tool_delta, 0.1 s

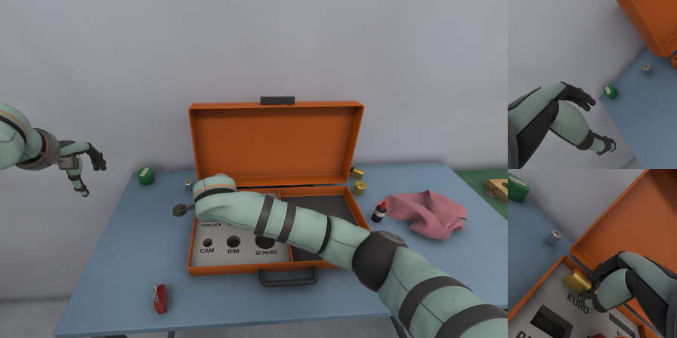R -81 457 428, -4 97 26, 1 -26 97, 10, tips 13 26 104, 18 47 105, 3 49 105. L -330 333 364, 0 100 6, 6 6 -100, 60, tips 13 -3 105, 18 -76 106, 3 -76 106. Base. Camera 493, 1 64 77, 100 -1 0

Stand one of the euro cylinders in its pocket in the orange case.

R500503490500500500517t500491501i499512500m500508500 L500500500500500500499t500500500i500500500m500500500 B500500500
